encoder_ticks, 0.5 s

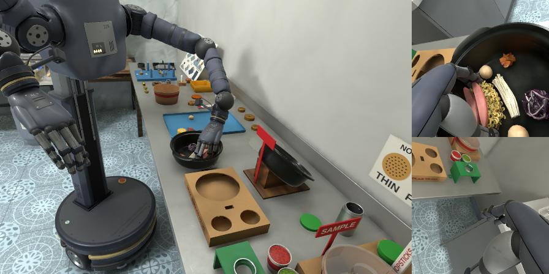R joints -14 147 -26 120 46 2 92, 455 -423 264, 0 0 -100, 100 0 0, 96, tips 15 -12 123, 21 106 124, 4 106 125, -13 107 122, -28 104 102. L joints 74 26 -104 71 119 -42 -63, 551 49 24, 0 -1 -100, -2 100 -1, 75, tips 14 -1 125, 24 -92 126, 6 -92 125, -10 -42 59, -21 -40 53. Torso joints 718. Base. Camera 898 -672 582, -37 77 -51, 88 48 8
1891,3716,1753,3419,2576,2071,3099,96,15,-12,123,21,106,124,4,106,125,-13,107,122,-28,104,102,2888,2344,866,2855,3397,1575,1332,75,14,-1,125,24,-92,126,6,-92,125,-10,-42,59,-21,-40,53,718,0,0,2048

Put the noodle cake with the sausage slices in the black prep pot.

1891,3716,1753,3419,2576,2071,3099,96,15,-12,123,21,106,124,4,106,125,-13,107,122,-28,104,102,2888,2344,866,2855,3396,1576,1333,83,15,3,125,24,-95,126,6,-95,125,-10,-42,59,-21,-40,54,718,0,0,2048
